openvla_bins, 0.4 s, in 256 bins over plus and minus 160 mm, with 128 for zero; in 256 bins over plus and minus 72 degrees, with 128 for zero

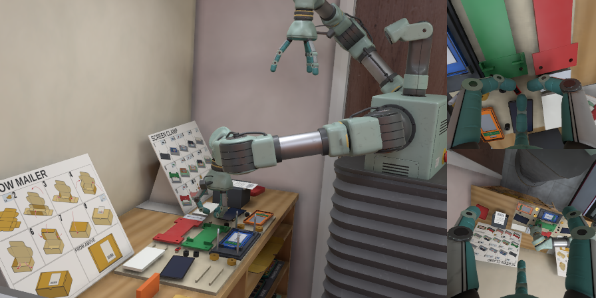R 240 -253 1619, -5 98 20, -53 14 -83, 142, tips 0 -82 147, 71 41 147, -71 41 147. L -33 208 1613, -15 97 20, -99 -15 -1, 21, tips 0 18 132, 17 -9 132, -16 -9 132. Base. Camera 577, 6 -98 -20

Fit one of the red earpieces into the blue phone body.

128 128 127 128 128 128 255 128 128 128 128 128 128 128 128 128 145 130 66 131 79 118 35 128 128 128 128 128 128 128 128 128 128 128 128
